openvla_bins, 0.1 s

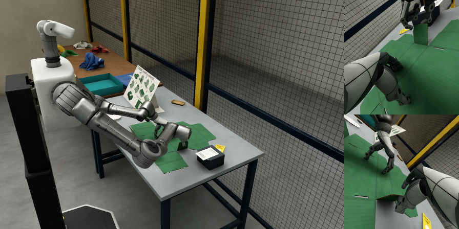R 73 164 1776, 11 69 71, 3 -72 69, 14, tips 17 31 121, 18 74 123, 7 47 81, -11 44 72. L -56 149 1918, -1 91 42, -100 2 -6, 85, tips 10 0 134, 25 -101 136, 6 -101 133, -11 -103 131. Base. Camera 1063, 2 -88 -48

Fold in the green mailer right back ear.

124 124 135 122 127 129 25 128 128 128 128 128 128 128 128 128 128 128 128 128 128 128 128 128 128 206 128 128 128 128 128 128 128 128 128 128 128 128 128 128 128
